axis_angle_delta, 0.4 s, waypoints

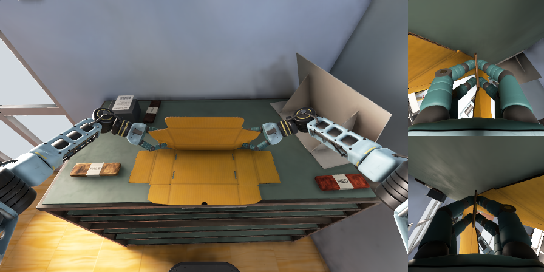R 548 -169 856, -1 83 -56, -85 -30 -43, 0, tips 19 -7 130, 19 6 131, -19 4 129, -19 -9 130. L 547 164 856, 0 -83 -56, 86 -29 43, 0, tips 18 6 131, 19 -7 130, -19 -4 130, -19 9 131. Base. Head 0 48. Camera 133 0 1363, 67 0 -74, 0 -100 0

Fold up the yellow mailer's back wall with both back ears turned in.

right position: -0.8 0.4 0.2; rotation: -0.02 -0.82 0.57 27.2; thumb: 0.0 1.2 -0.7; index: 0.0 -2.5 -1.7; middle: 0.0 -1.1 -0.4; ring: 0.0 2.4 -1.4
left position: -0.7 -0.4 0.1; rotation: 0.03 -0.83 -0.56 27.2; thumb: 0.0 -1.4 -0.7; index: 0.0 2.3 -1.5; middle: 0.0 1.2 -0.5; ring: 0.0 -2.7 -1.6
base: 0.0 0.0 0.0
